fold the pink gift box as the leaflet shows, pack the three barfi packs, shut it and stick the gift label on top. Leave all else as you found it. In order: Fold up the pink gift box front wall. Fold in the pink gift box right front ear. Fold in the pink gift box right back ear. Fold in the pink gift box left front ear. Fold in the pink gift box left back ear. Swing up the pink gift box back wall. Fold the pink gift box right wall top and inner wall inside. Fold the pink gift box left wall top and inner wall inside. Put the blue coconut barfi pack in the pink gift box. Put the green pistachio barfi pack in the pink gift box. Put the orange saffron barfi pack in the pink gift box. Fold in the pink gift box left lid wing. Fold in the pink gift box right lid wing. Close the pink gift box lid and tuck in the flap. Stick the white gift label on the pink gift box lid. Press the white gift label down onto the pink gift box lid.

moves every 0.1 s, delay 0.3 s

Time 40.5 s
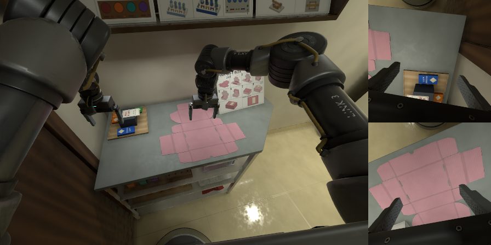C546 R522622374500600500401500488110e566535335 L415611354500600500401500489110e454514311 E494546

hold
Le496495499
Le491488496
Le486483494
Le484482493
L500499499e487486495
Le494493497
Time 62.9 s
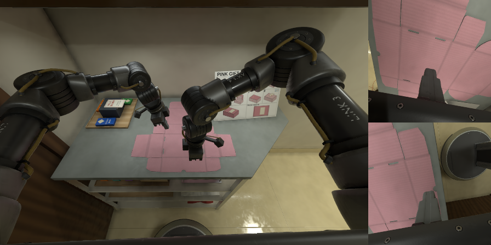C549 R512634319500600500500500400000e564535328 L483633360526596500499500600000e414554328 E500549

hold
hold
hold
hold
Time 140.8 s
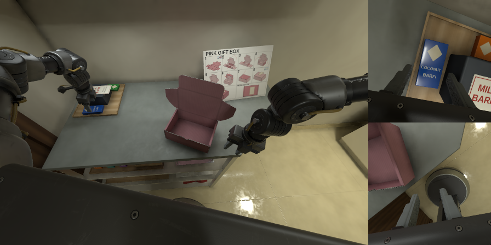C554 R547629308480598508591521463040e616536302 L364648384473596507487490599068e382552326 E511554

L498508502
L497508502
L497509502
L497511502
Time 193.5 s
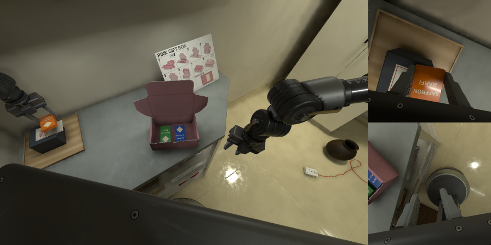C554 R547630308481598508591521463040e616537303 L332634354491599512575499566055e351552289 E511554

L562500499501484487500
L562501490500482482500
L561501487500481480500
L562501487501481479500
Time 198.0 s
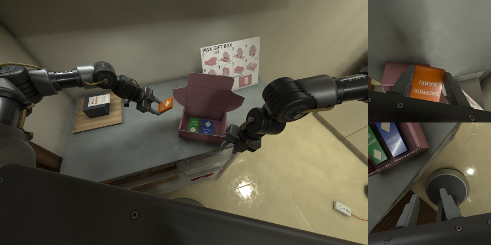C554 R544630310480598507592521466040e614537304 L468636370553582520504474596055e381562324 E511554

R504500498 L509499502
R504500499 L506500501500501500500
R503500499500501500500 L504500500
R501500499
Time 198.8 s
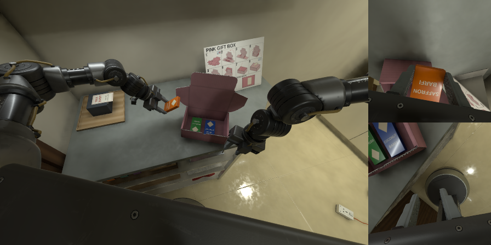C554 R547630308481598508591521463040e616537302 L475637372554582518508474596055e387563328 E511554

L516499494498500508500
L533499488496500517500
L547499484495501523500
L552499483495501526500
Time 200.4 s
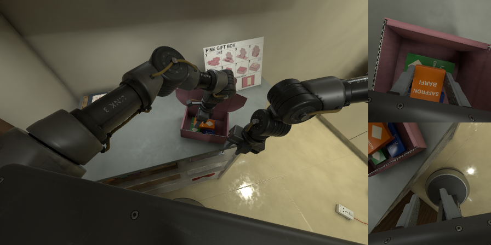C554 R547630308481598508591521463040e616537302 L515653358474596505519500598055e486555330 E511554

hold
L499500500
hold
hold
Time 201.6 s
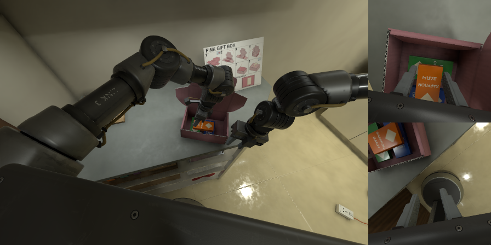C554 R550627314480598507596521481040e618535300 L514645357479597510531497595042e481550333 E511554

R513488520503481498500 L485480494502536488500
R514488520503481498500 L483482498502537494500
R514487521503480498500 L481485501502537500500
R513487521503480498500 L480488505502537504500
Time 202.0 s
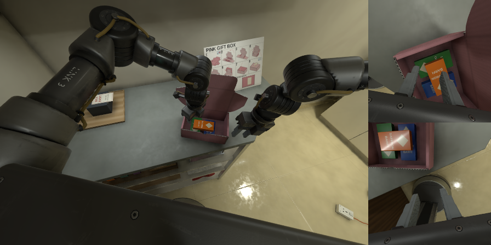C554 R556621322481598506598518508040e622531297 L509635353503598519571484568040e457538341 E511554

R513488521503481498500e497488499 L479490508502537505500
R512489522503481498500e495487500 L477490510502538505500
R510489522503481498500 L476491510503538505500
R508490522503481498500 L476491510503538505500
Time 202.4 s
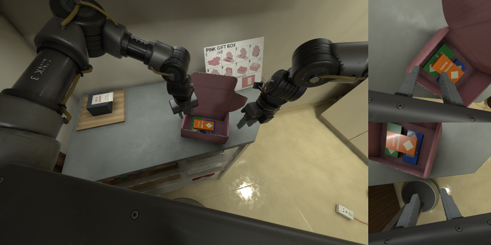C554 R561616331482598505592515535040e622528296 L501629354513598518596483523040e440533342 E511554

R508490522503481498500 L477491510503538505500e481485495
R507490523503480499500 L479491511503538505500
R506490524504481499500 L480491512502538505500
R505491525504481498500 L482492515502537505500
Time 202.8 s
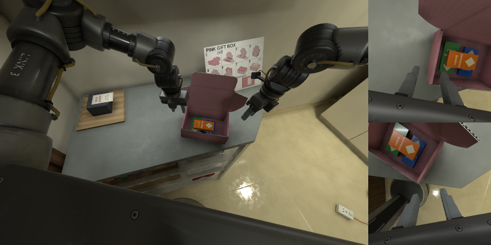C554 R565612340484599504580511559040e620523296 L492626358515598514595490471040e430528341 E511554

R503492525503481498500 L486491518502538504500
R503492525503481498500 L489492522502538503500e496498499
R504491525503481498500 L492491527502538502500e499501500
R504491525503481498500 L496492530501538502500e505505502
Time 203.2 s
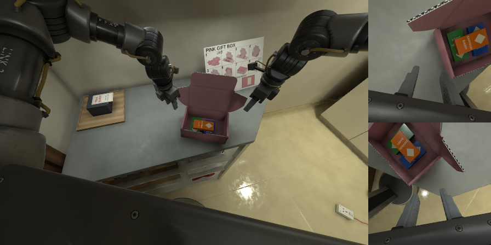C554 R567608350484599504561506579040e615520299 L484622364514598510568497426040e424523339 E511554

R504492524503481498500 L499492532501538502500e515505503
R504492524503481498500 L500492533501538502500e521506504
R503493521503483498500 L501493530501535502500e524507504
R502495513502489499500 L501495519501523501500
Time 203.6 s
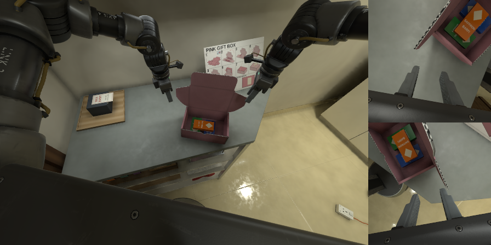C554 R569605360486599504538502593040e607518302 L481619374515599504521500402040e424523339 E511554

R501498505
hold
hold
L500500500500500500500
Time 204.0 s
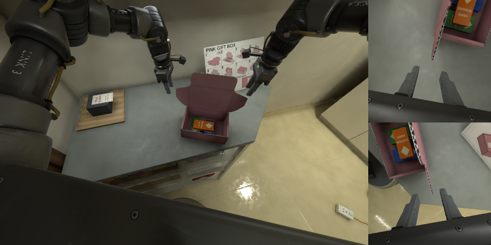C554 R570603367487599504519499598040e599516305 L481616384514599499481501402040e432525340 E511554

hold
L500501500
hold
hold
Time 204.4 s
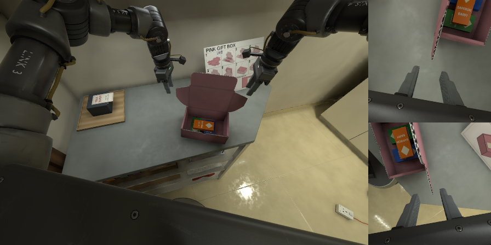C554 R570603367487599504519498598040e599516306 L481616385514599499481502402040e433525340 E511554

R500500498
hold
hold
hold
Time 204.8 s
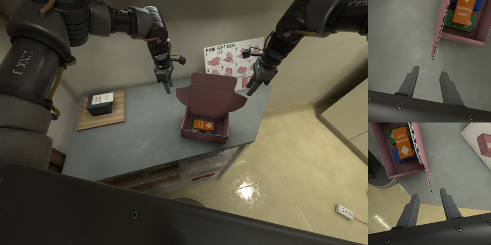C554 R570603367487599504519498598040e599516305 L481617384514599499481502402040e433525340 E511554

R498514502500500500496 L512501497500500500495
R496528503499500500488 L524502495499500500488
R496533503 L530503494
R497528503 L527502496
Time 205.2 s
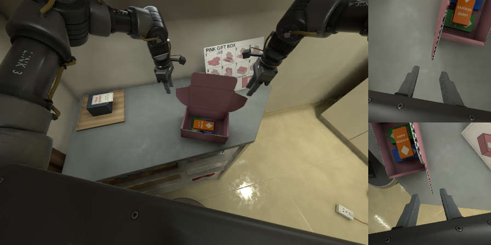C554 R570603367487599504519498598040e599516305 L481617384514599499481502402040e433525340 E511554

R498519501 L518501497
R497511499500500500472 L509500497500500500472
R497504499 L502499498
hold
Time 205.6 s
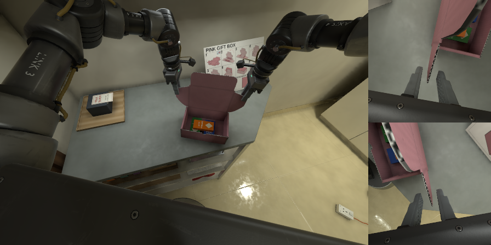C554 R568615367487599503519500598028e597523308 L492618382513599498481501402028e440527340 E511554

hold
R500501499500502500500 L501500499500498500500
R499501495501512500500 L500500495501488500500
R497502490502523500500 L500501489501476499500
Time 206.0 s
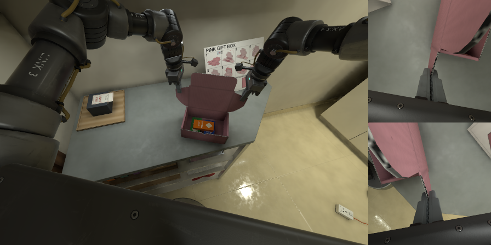C554 R568617368487599503519500598002e598525309 L494618382513599498481501402002e443527341 E511554

R495502487503529501500 L501502486502470499500
R494502487502531501500 L502502485501469498500
R493503489502531501500 L503502487501469498500
R492503490502532502500 L504502487501469498500
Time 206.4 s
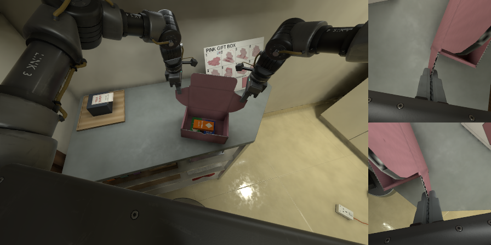C554 R567617365488599507539498592002e601526308 L493618380514599503502502400002e439527341 E511554

R490503491502532502500 L506502487501469498500
R489503491502532502500e500504501 L507502488501469498500
R489503493502531502500e497502502 L508502489501469498500
R488503494502531502500 L508502490501469498500
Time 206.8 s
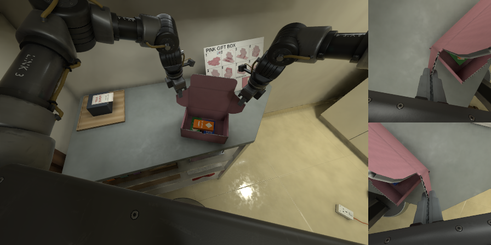C554 R564618360492599515573496568002e607527306 L495618374513598511543505410002e433529341 E511554

R488503495502531502500 L509502490501469497500
R487503496502531503500 L510502491501469497500
R487503497502531503500 L511502493501469497500
R487503498502530503500 L511502493501470497500e519498499
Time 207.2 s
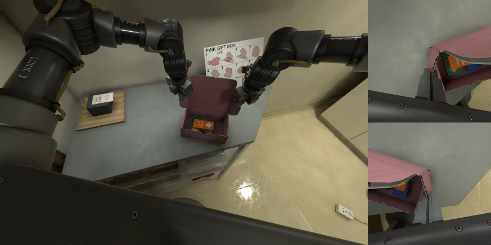C554 R560618357497598521595496530002e606528307 L498618370510598519578504437002e434531342 E511554

R489505496505525502500 L508504493504476496500e518490497
R491508493510518501500 L505507491509483496500
R494511489515510499500 L501510488514490496500
R496514486518504498500 L498513486517496496500
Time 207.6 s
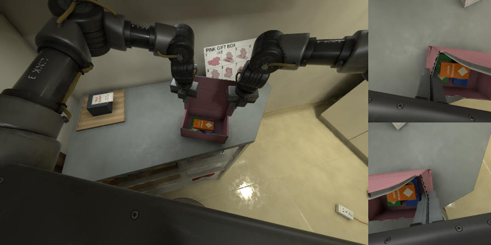C554 R555618356504597525599499489002e601530309 L502619366506597524597501474002e441532342 E511554

R497516486519501497500e488506506 L497515485520499496500e515507500
R497517486519500496500e475501510 L497516485520500496500e528504497
R498518486519500496500e461502513 L497516486519500496500e541503494
R498517486517500497500e450505514 L498515488517500497500e552503489
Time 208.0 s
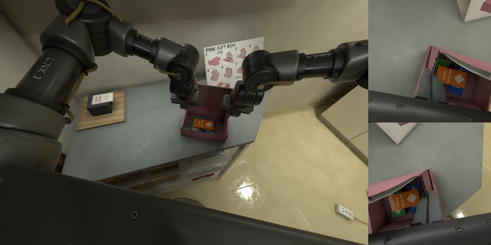C554 R552622352509588546597502477002e599533311 L502623362508589545599498486002e445532342 E511554

R499512491511500498500e461504510 L499510492511500498500e540502490
hold
R500502498 L500500499
hold
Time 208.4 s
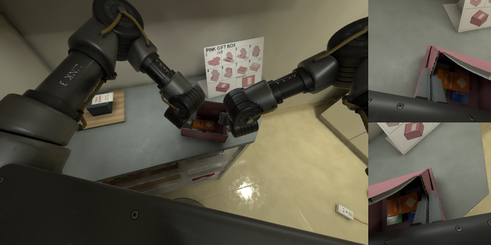C554 R551628347513572568597503477002e585534315 L501629356512573568599497485002e460534339 E511554

hold
R500500500500500500500
hold
hold
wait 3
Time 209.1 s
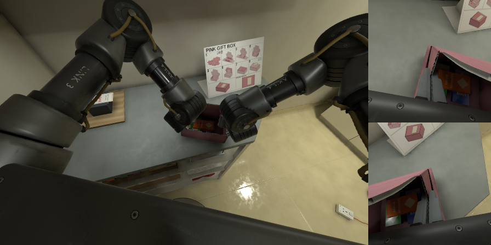C554 R551629346514571569597503478002e580534316 L501630356512572569599497485002e465534338 E511554

hold
hold
R500500500500500500516
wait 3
R499497497
R497488487499500501500e481478498
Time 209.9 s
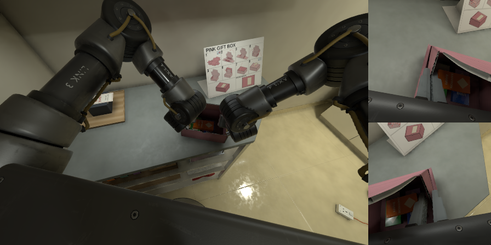C554 R551629347514571569597502478018e580534316 L501629356512572568599497485002e465534338 E511554

R496479478499501502522e473462496
R500477478496502507500e502462490
R506481483493503514500e548472483
R512487491490504522500e592487472
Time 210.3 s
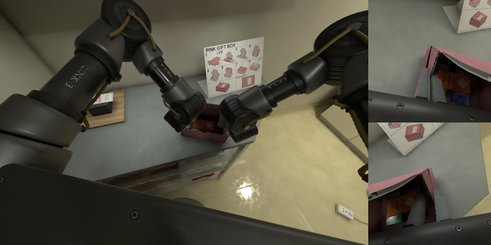C554 R551627345513572568597503478018e577531316 L501629356512572568599497486002e464534338 E511554

R516489495488504527500e614504459
R516489497488504530500e617518446
R514487497488504532500e602526439
R510487499488504533500e582529439
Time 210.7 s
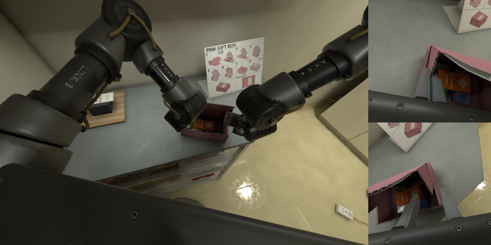C554 R553619338503579562595518473040e592520310 L501629356512572568599498486002e466533338 E511554

R507486501487504533500
R504487502487504532500
R502489502487504532500
R501490503488504532500
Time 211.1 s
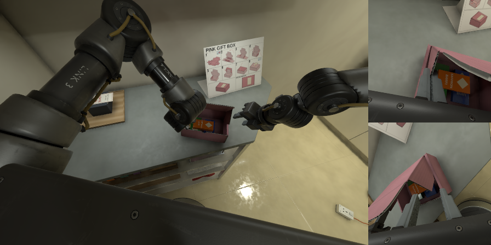C554 R557615337473583548579548461040e630528289 L501629356512572568599498486002e464534338 E511554

R500490504488504532500
R498490504487505532500
R496490504487505532500e510527487
R496490505487505531500
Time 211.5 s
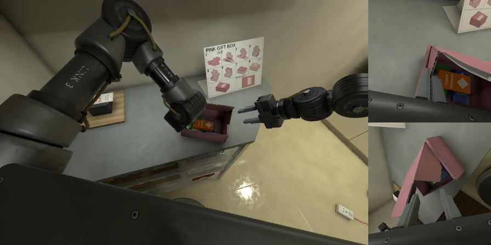C554 R558611337441572536550568446040e644539274 L501629356512572568599498486002e465534338 E511554

R496490505488504531500
R495490504488504531500
R495491504488504530500
R497494502492503520500
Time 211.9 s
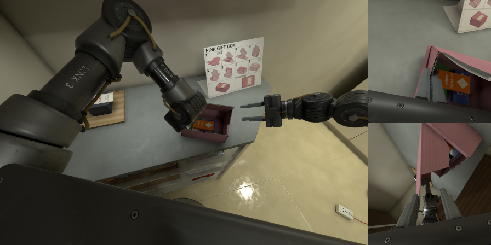C554 R557607339417547530515571431040e648550268 L501630356512572568599498486002e465534338 E511554

R499498501
hold
hold
hold
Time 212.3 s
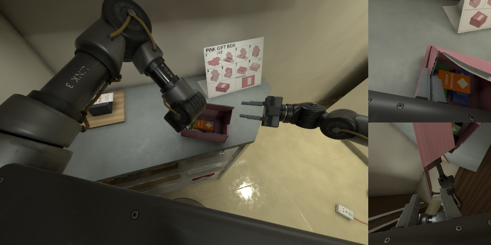C554 R555604341406518530486559421040e648563266 L501630356512572568599498486002e465534338 E511554

hold
hold
R499499500
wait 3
R488501503501500500496
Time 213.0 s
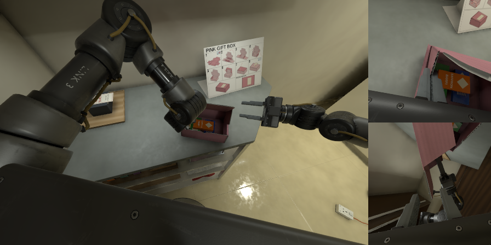C554 R555603341406517530485559421040e648564266 L501630356512572568599498486002e465534338 E511554

R476502506501500500488
R472502506501500500500
R477501505501500499497
R485500503
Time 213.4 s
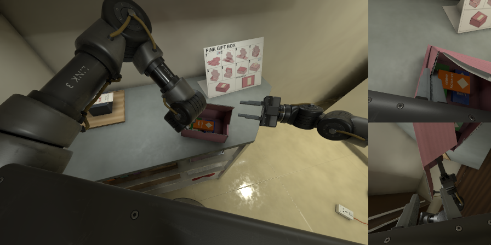C554 R552603342406516530485560421036e648564267 L501630356512572568599498486002e465534338 E511554

R491500502500500500474 L500500500500500499510
R497500501500501500500
hold
hold
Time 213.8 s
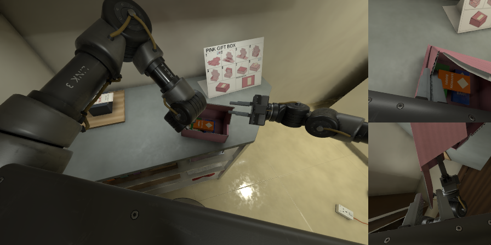C554 R544604343406517530486560422019e644566273 L501630356512572568599498486002e465534338 E511554

L500498498
L499490491e513482492
Re500497502 L496482483e521471486
L487478481499497499500e517466485
R499501499 L477480484496493499500e507465486
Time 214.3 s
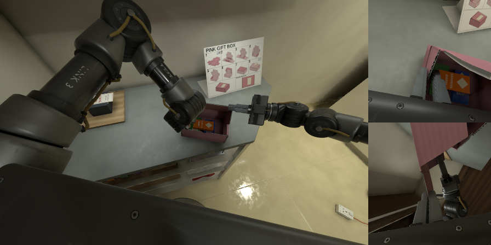C554 R544604344406517530485561422002e644566273 L501629356512572568599497486012e465534338 E511554

L468485493495490498500e490470494
R499501499501500500500 L466491499493487497500e474479502
R498504496510500498500 L474489502490481495500e465481504
R498508492519500496500 L486483503487475494500e462479503
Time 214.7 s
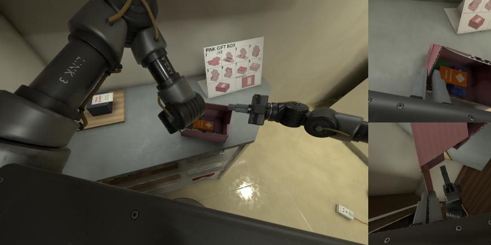C554 R543604344406517531485561422002e644565274 L496622350510573567599495489012e470521333 E511554

R498511490525500495500 L494480502485471493500
R498512490527500495500 L498480502484470492509
R499512492527500495500 L503482502484470492500
R499512493527500495500 L510484502485471493524
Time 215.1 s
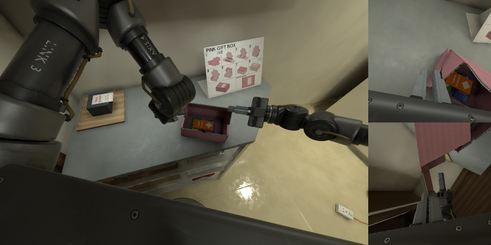C554 R543605342407515533487570430002e645566272 L486617349500581559598489515012e459513333 E511554

R499513494527500495500 L519487501485471493500
R499514495527500495500 L527490500484471492515
R499513496527500495500e495513502 L532493499484471492500
R499514497527500494500 L534497499485471492540
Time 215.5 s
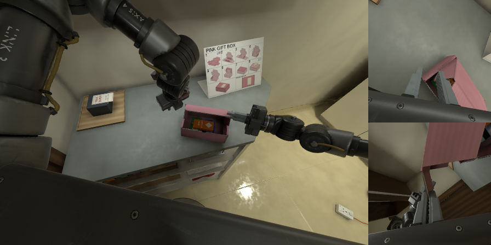C554 R543610338407509537492591460002e645572270 L487609350489592538582487556035e449507333 E511554

R499514498527500494500 L540502499488476494540e525514501
R500514499527500495500 L546507498491482495531
R500514499527500495500 L552511497492485496500
R500513500526500495500 L553514496492486496500
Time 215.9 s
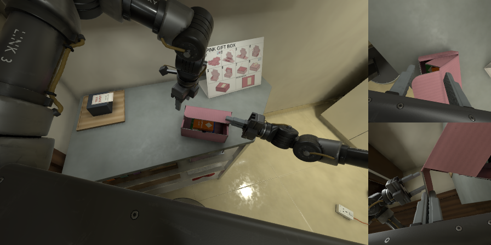C554 R542615336408501539499600496002e643577270 L499606350489599512551495586064e452510334 E511554

R500513501526500495500 L550515497493486496500
R500512502525500495500 L543515497494488496500
R500508502517500497500 L526523497497493498500
L509531497499497499495
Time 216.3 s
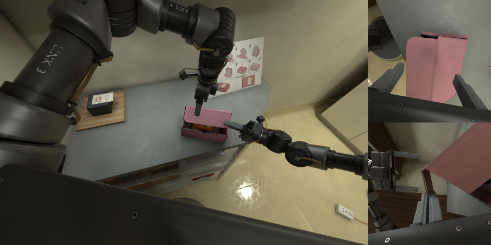C554 R542620336407493537506595532002e640584271 L519610349494600497530504595095e468518333 E511554

L500532498
L499525499
L499514499
R500500500500501500500
